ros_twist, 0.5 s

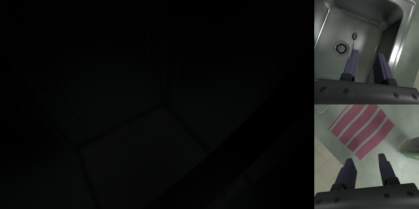R 404 -185 1106, 29 41 -86, 82 -58 0, 46. L 510 366 1042, 10 -59 -80, -98 -18 1, 33. Base. Camera -58 29 1756, 56 -36 -75, -55 -84 -1

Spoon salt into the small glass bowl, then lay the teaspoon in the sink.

right_twist: {linear: {x: 0.000, y: 0.000, z: 0.000}, angular: {x: 0.00, y: 0.00, z: 0.00}}
right_gripper: {position: 0.046}
left_twist: {linear: {x: -0.003, y: 0.001, z: 0.006}, angular: {x: 0.00, y: 0.00, z: 0.00}}
left_gripper: {position: 0.033}
cmd_vel: {linear: {x: 0.000, y: 0.000}, angular: {z: 0.000}}
